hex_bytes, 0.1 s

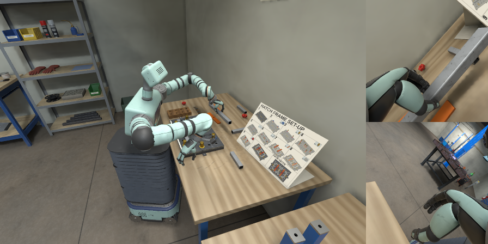R -9 624 616, -1 100 0, -87 -1 -50, 45, tips 12 10 104, 18 68 105, 3 68 106. L 239 681 1172, 1 100 0, -97 0 -24, 19, tips 14 -23 105, 17 -55 105, 4 -55 106. Base. Camera 762, -3 54 84, 100 5 0

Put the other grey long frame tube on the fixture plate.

8008008008008008006EE80080080080080080080080080087E90D8068027F97F1F27800800800800800800800800800800800800
